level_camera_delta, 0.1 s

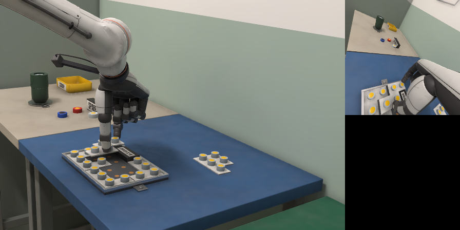R -133 402 1114, -4 100 2, 19 -1 98, 43, tips 21 22 177, 21 109 178, 9 63 91, -14 61 82, -31 59 74. Base. Camera 449, 1 29 96, 100 -4 0

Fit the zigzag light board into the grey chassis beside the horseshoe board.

R501508500500500500485t500506500i501493499m500500500r500500500l501500500 B500500500
